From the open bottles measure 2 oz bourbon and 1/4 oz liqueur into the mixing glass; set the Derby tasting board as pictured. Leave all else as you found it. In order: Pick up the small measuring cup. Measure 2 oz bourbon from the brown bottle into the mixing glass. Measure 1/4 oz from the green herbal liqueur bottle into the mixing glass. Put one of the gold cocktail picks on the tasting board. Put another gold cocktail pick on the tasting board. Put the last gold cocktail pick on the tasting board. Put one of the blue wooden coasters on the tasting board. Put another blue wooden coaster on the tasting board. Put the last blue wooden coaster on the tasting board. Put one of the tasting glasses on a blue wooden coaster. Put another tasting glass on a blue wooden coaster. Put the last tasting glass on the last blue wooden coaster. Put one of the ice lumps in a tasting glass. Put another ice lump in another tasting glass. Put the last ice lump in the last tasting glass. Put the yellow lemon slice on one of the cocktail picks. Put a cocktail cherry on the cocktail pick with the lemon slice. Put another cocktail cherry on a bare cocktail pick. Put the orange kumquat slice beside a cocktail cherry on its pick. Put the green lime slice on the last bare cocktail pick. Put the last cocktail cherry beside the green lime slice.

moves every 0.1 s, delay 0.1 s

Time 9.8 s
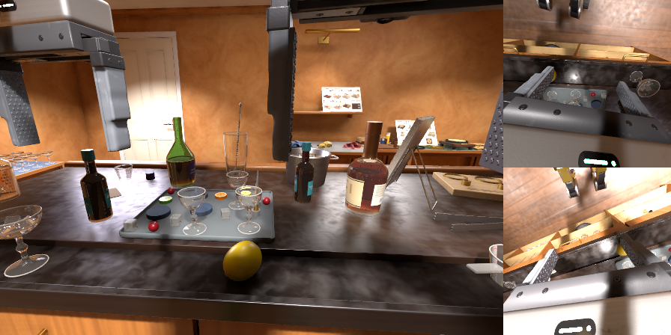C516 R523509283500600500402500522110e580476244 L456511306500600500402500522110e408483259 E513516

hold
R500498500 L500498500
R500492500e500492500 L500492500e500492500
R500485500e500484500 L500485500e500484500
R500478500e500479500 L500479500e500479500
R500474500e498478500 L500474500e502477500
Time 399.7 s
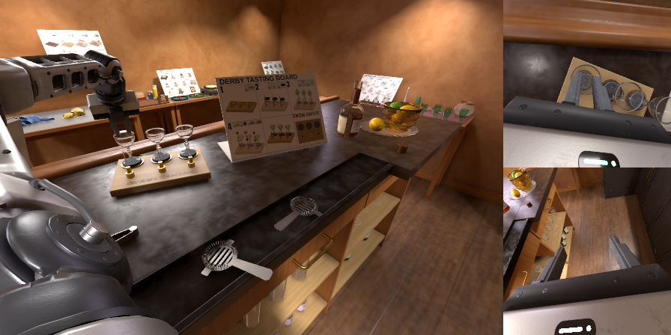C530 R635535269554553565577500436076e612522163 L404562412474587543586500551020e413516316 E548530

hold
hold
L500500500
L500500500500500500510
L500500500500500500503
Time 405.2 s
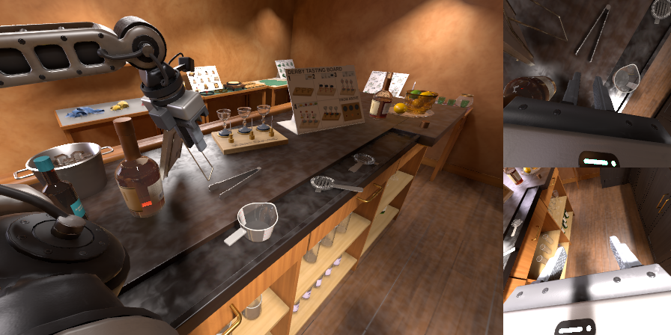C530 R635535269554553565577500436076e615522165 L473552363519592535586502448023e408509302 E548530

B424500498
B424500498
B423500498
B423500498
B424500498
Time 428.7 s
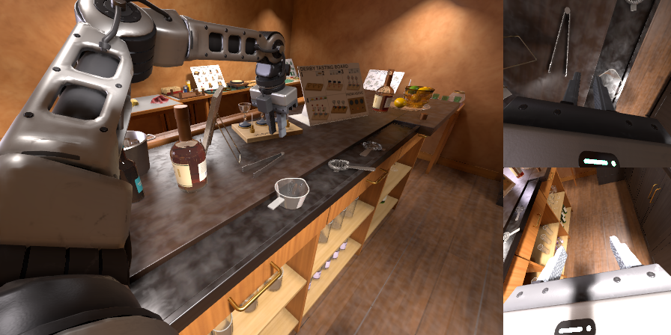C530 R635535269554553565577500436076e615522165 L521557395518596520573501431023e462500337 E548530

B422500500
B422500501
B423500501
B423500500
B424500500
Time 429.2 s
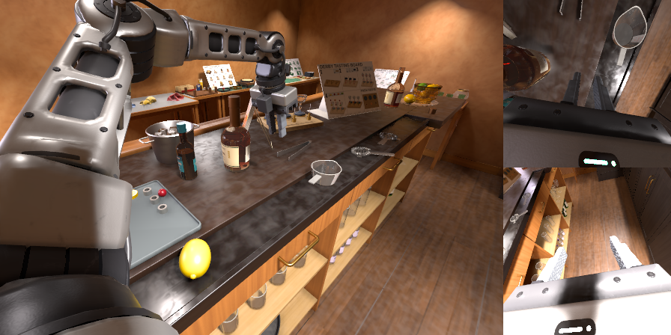C530 R635535269554553565577500436076e615522166 L521557395518596520573500431023e462500337 E548530

B425500500
B426500500
B427500500
B429500500
B431500500
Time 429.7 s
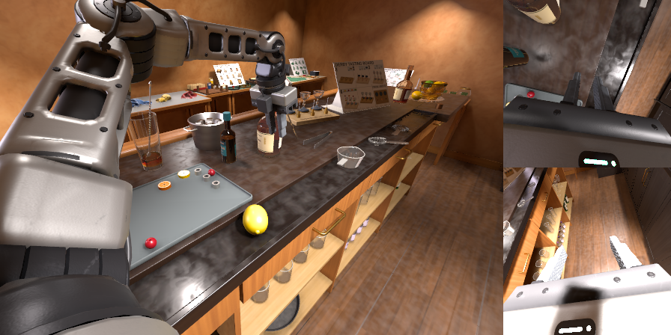C530 R635535269554553565577500436076e615522165 L521557395518596520573500431023e462500337 E548530

B432500500
B434500500
B436500500
B439500500
B441500500
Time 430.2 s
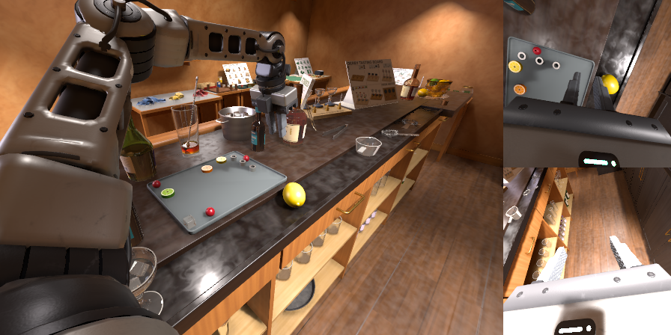C530 R635535269554553565577500436076e615522165 L521557395518596520573500431023e462500337 E548530

B444500500
B447500500
B450500501
B452500501
B455500500
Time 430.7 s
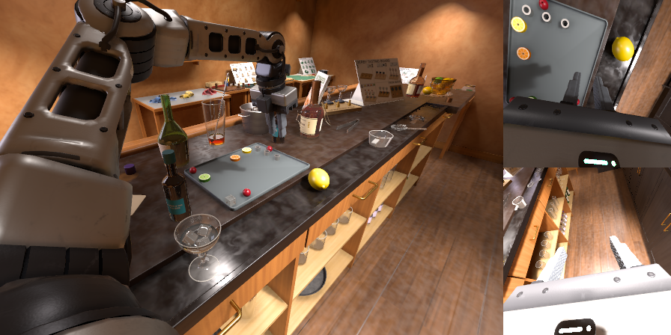C530 R635535269554553565577500436076e614522164 L521557395518596520573501431023e461500336 E548530

B459500500
B463500500
B466500500
B469500500
B473500500
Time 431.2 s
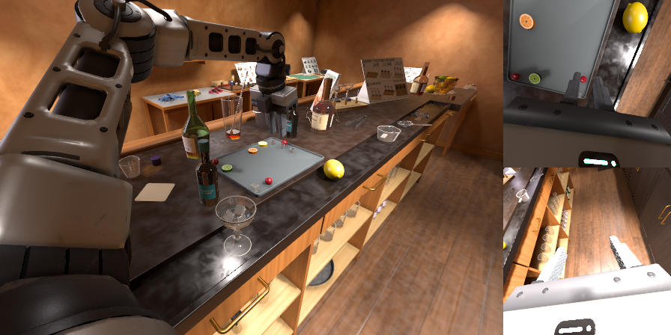C530 R635535269554553565577500436076e613522164 L521557395518596520573500431023e460500336 E548530

B477500500
B481500500
B484500500
B488500500
B492500500
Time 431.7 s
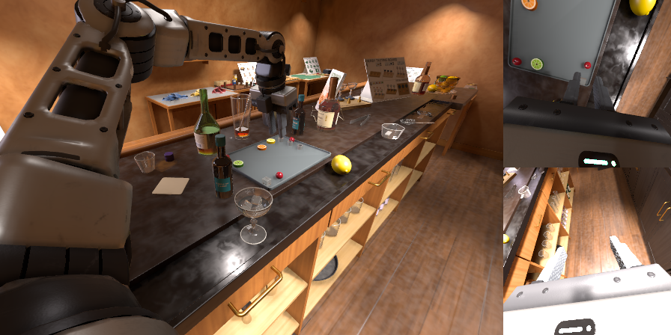C530 R635535269554553565577500436076e613522163 L521557395518596520573500431023e460500335 E548530

hold
hold
L500502500500500500517
L497511497500501500500
L494523494500503500500
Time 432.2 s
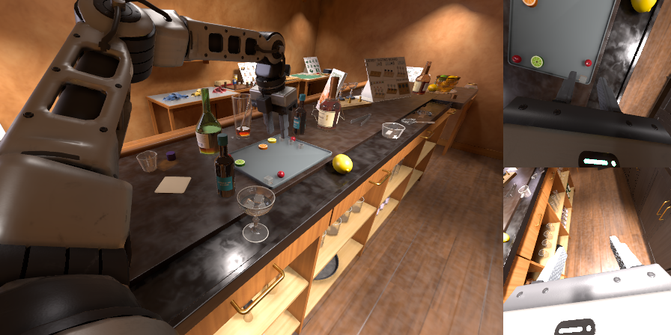C530 R635535269554553565577500436076e612522163 L521558395518596520573501431040e459500335 E548530

L491535491499504500500
L489542489499505500500
L490538489499505500500
L492528492500504500500
L496515495
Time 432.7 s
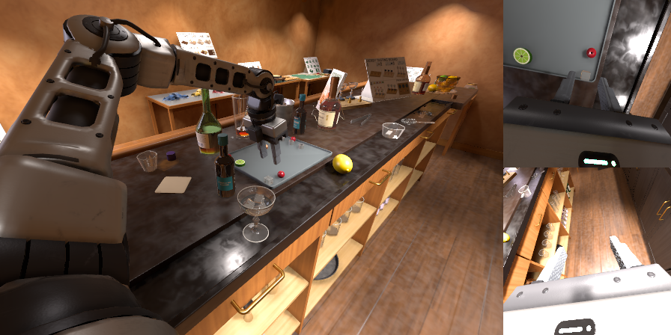C530 R635535269554553565577500436076e612522163 L516576390519597517567500426040e452506336 E548530

hold
L500500500
hold
L500501501
L500508500
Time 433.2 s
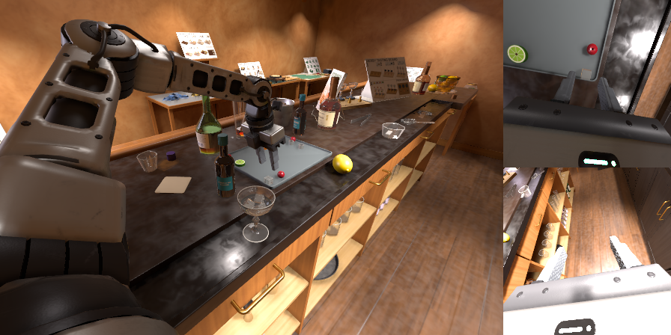C530 R635535269554553565577500436076e612522163 L516578390520597517566500425040e450507336 E548530

L501514500499501500500
L500518499
L500518500
L500517500
L500515500
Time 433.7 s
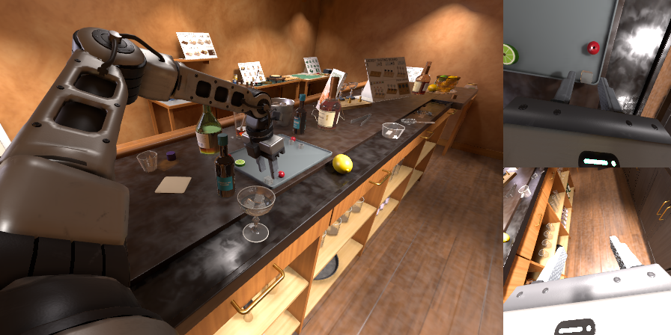C530 R635535269554553565577500436076e612522163 L516586389520597516566499425040e452509337 E548530

L500509500
hold
hold
L500500500500500501477
L500500500
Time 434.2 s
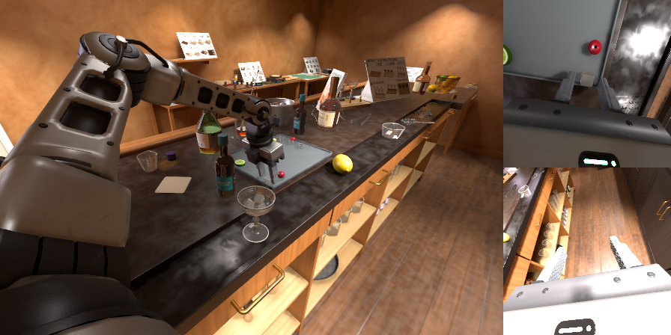C530 R635535269554553565577500436076e612522163 L516589389520597516566499425040e453510338 E548530

hold
hold
hold
hold
L500493500
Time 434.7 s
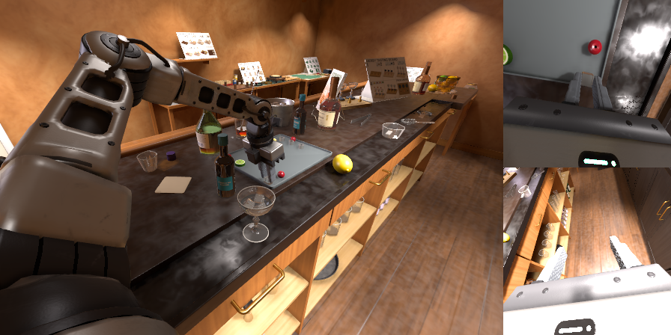C530 R635535269554553565577500436076e612522163 L516589389519597516566500425020e453510338 E548530

L500485500
L499479499500499500500
L497475497500497500500e491494495
L495465495500495500500
L493455494500494500500
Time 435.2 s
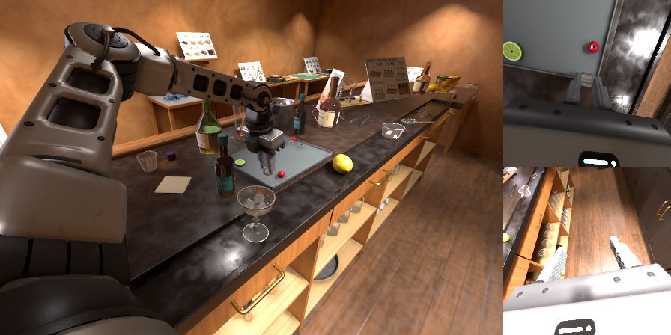C530 R635535269554553565577500436076e612522163 L515579389519597517568500427020e451508336 E548530

L493450493500493500500
L493452494500492500500
L493459495500493501500
L495468496500495501500
L497483498
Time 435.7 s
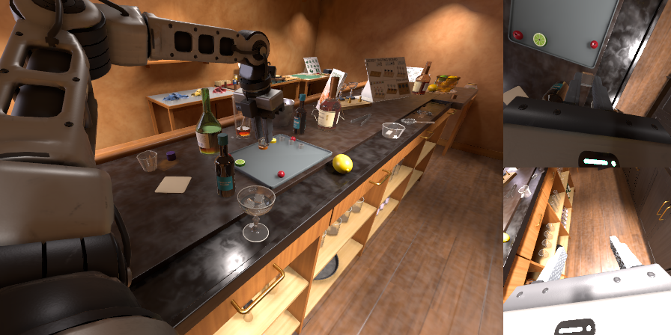C530 R635535269554553565577500436076e612522163 L511555386516597520576500436020e446499331 E548530

hold
L500500500
hold
hold
hold
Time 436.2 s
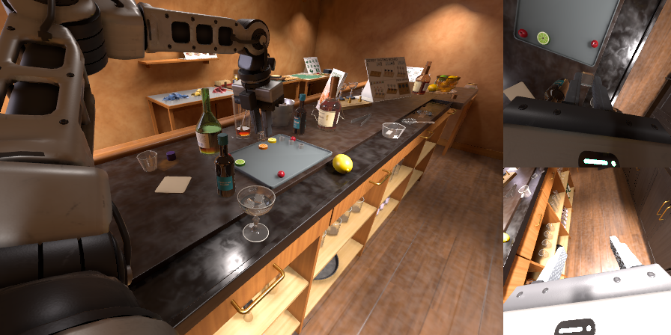C530 R635535269554553565577500436076e612522163 L511552385516597520577500436020e445498329 E548530

hold
B503500500
B507500500
B511500500
B514500500
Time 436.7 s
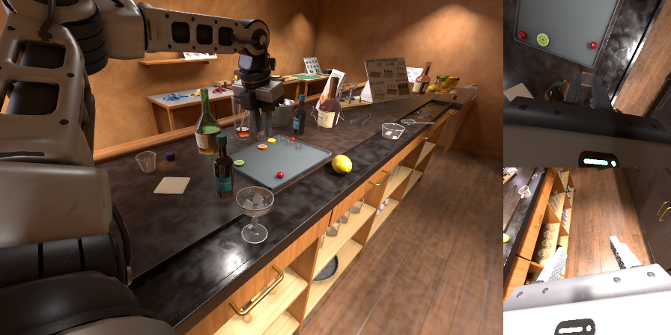C530 R635535269554553565577500436076e612522162 L511552385516597520577500436020e445498329 E548530

B518500500
B522500499
B525500499
B529500500
B532500500
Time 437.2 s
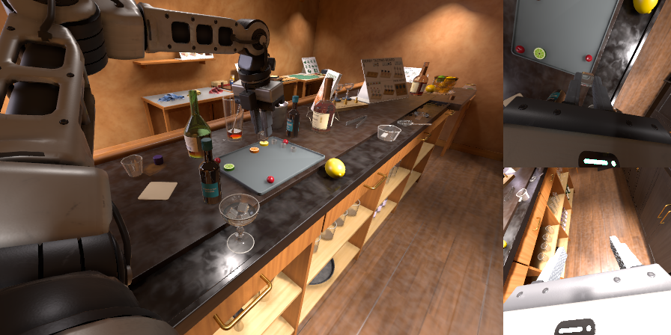C530 R635535269554553565577500436076e611522162 L511552385516597520577500436020e444498328 E548530

B536500500
B539500499
B542500499
B545500499
B548500500
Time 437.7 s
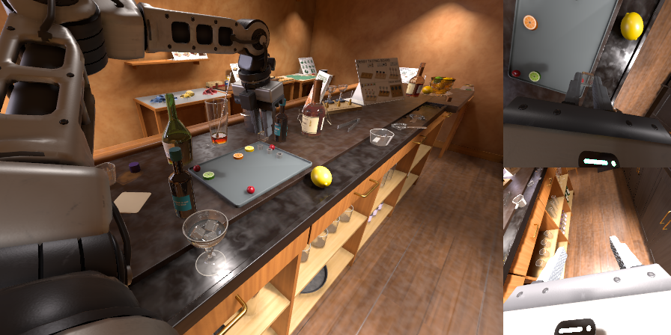C530 R635535269554553565577500436076e610522161 L511552385516597520577500436020e444498328 E548530

B551500500
B553500499
B556500499
B559500499
B561500499
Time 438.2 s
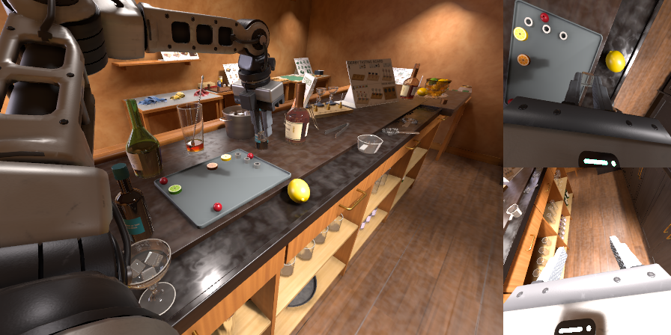C530 R635535269554553565577500436076e610522161 L511552385516597520577500436020e443498327 E548530

B563500499
B566500499
B568500499
B569500499
B571500499
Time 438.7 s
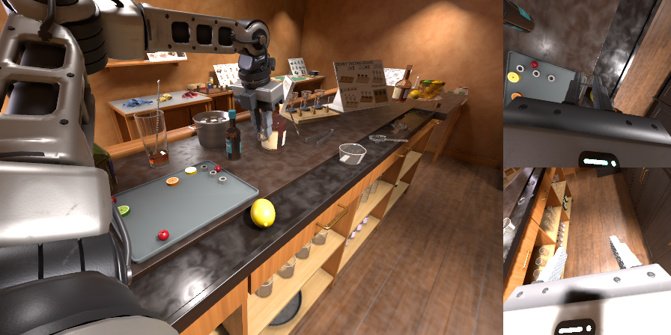C530 R635535269554553565577500436076e609522160 L511552385516597520577500436020e443498327 E548530

L500500500 B572500499
B574500499
B575500499
B576500499
B576500499
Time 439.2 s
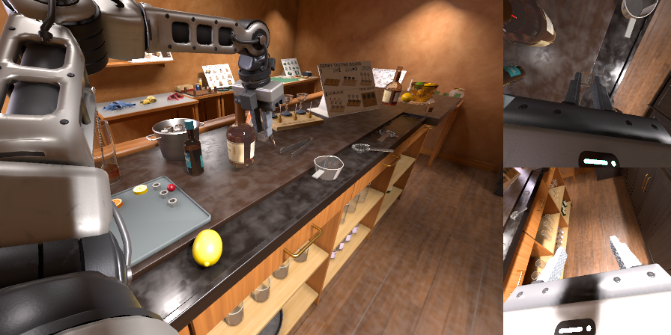C530 R635535269554553565577500436076e609522160 L511553385516597520577500436020e442498327 E548530

B577500499
B577500499
B578499499
B578499499
B578500499
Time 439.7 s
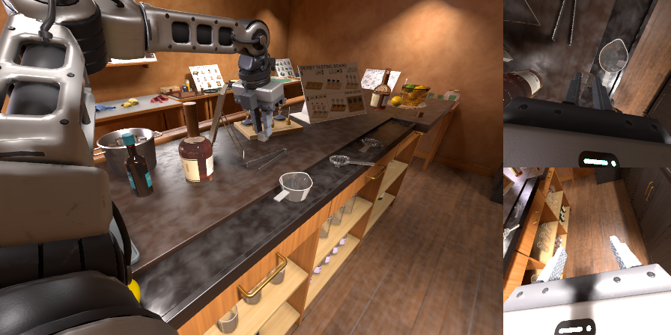C530 R635535269554553565577500436076e609522160 L511553385516597520577500436020e442498327 E548530

B577500499
B577500499
B577500499
B576500499
B574500499
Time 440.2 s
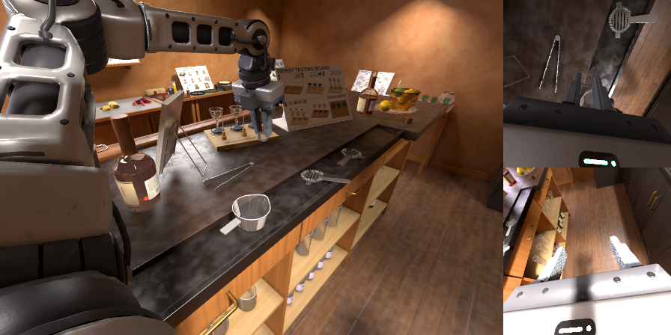C530 R635535269554553565577500436076e609522160 L511552385516597520577500436020e442498327 E548530

B573500499
B572500499
B571500499
B569500499
B567500499
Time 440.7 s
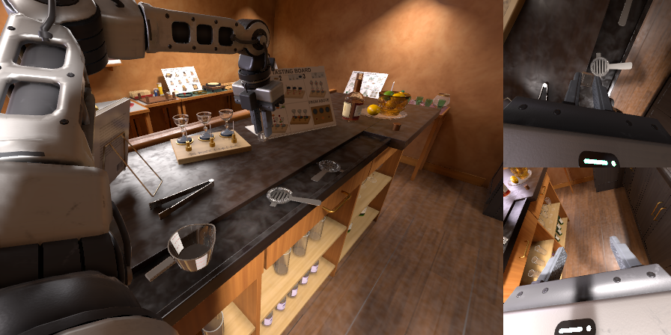C530 R635535269554553565577500436076e609522160 L511553385516597520577500436020e443498327 E548530

B565500499
B563500499
B561500499
B559500499
B556500499
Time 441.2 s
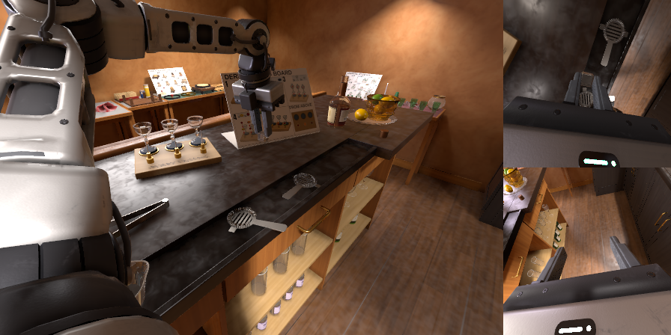C530 R635535269554553565577500436076e610522161 L511553385516597520577500436020e443498327 E548530

B553500499
B550500500
B548500500
B545500499
B541500499
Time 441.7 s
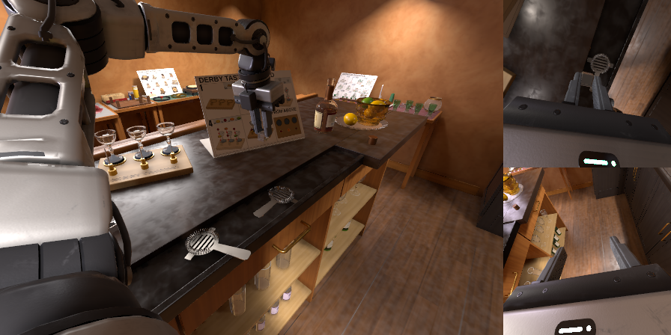C530 R635535269554553565577500436076e610522161 L511553385516597520577500436020e444498328 E548530

B538500499
L499499499500500499500 B535500500
B532500500
B528500500
B525500499
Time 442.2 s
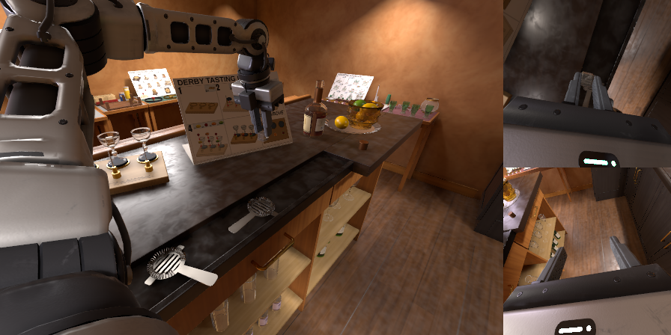C530 R635535269554553565577500436076e611522162 L511552385516597520577500436020e444498328 E548530

B521500499
L500500500 B517500500
B514500500
B510500500
B506500500
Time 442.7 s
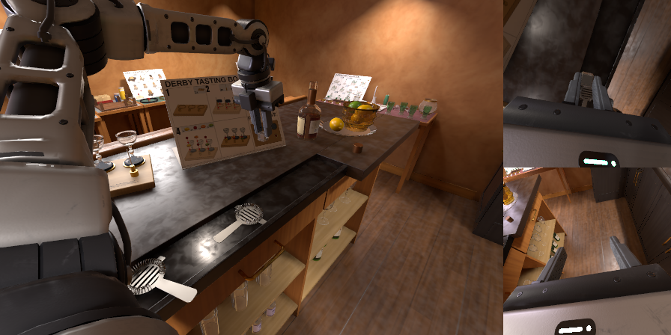C530 R635535269554553565577500436076e612522162 L511553385516597520577500436020e445498329 E548530

hold
hold
hold
hold
hold
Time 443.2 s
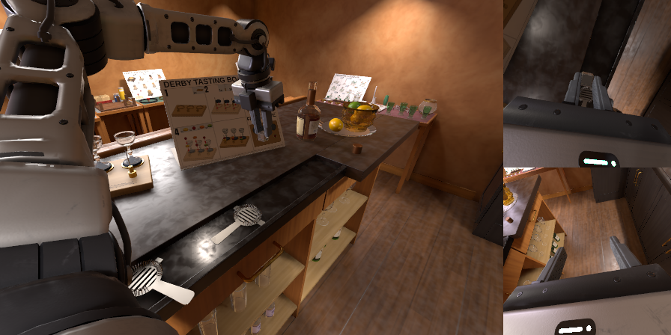C530 R635535269554553565577500436076e612522163 L511552385517597520577500436020e445498330 E548530

L488500503500496500500
L474500507500492500500
L461500510500489500500
L453500512500486500500
L450500513500485500500
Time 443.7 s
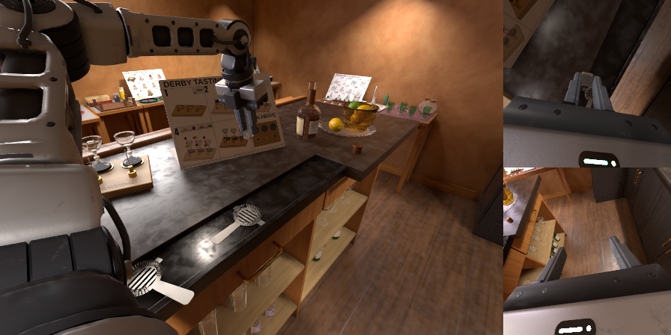C530 R635535269554553565577500436076e612522163 L499552388514597522584500447020e439500328 E548530

L450501513500485501500
L450501513500484501500
L449500513500484501500
L449500513500485501500
L449500513500485501500
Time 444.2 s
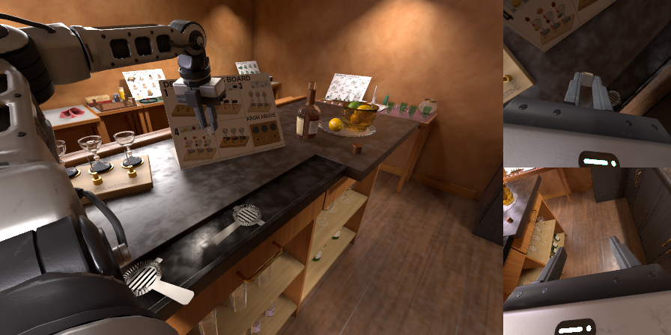C530 R635535269554553565577500436076e612522163 L472552395508597525596499472020e426507324 E548530

L449500513500484500500e487512495
L448500513500484500500e490510496
L448500513500485501500e494505497
L449499513500485501500
L450499513500484501500
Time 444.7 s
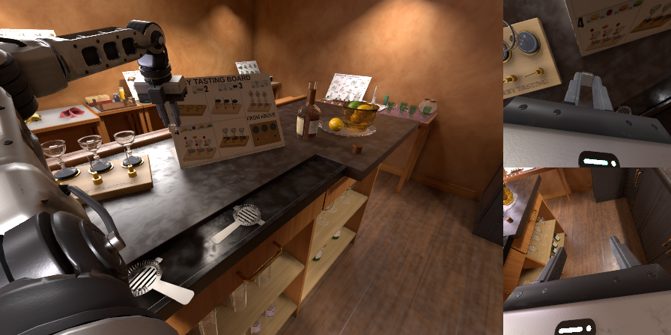C530 R635535269554553565577500436076e612522163 L445552402501597526600499500020e420513321 E548530

L449500513500484501500
L449501513500485501500
L451500512500485500500
L459500510500487501500
L467499508501490501500
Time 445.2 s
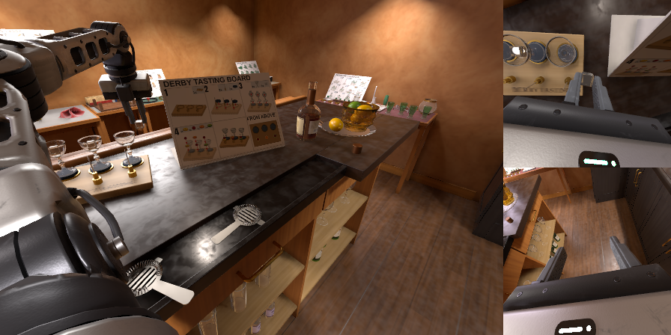C530 R635535269554553565577500436076e612522163 L418552408494597524596499528020e422513323 E548530

L471499508501492501500
L475502507500493500500
L480509506500494500500
L487509504501496501500
L494505502
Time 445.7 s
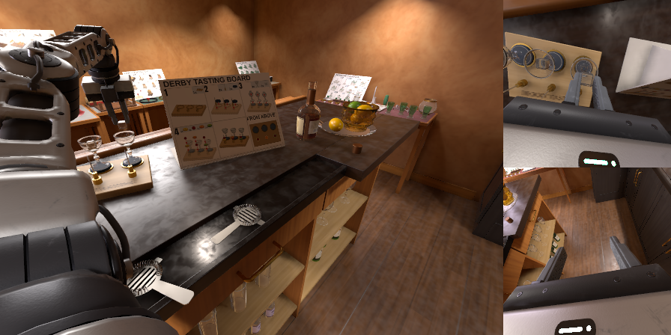C530 R635535269554553565577500436076e612522163 L405555411490597524591500541020e430515330 E548530

L499501500500499500500
L500500500
hold
hold
hold
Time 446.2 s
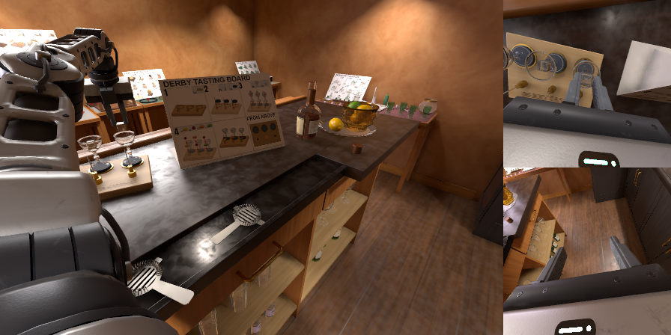C530 R635535269554553565577500436076e612522163 L404555412489597524591500542020e431515331 E548530

hold
hold
L501500500
hold
hold
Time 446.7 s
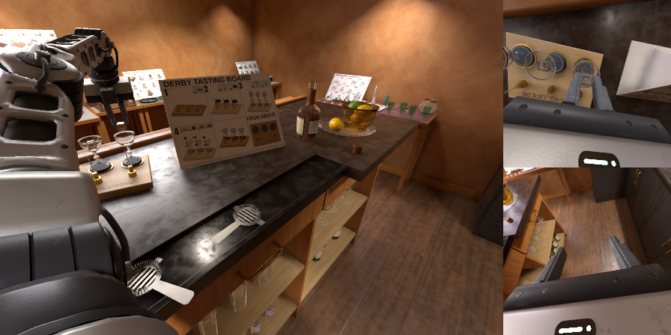C530 R635535269554553565577500436076e612522163 L404555412489597524591500542020e430515331 E548530

hold
L500506501
L500511502
L499514501
L499514500
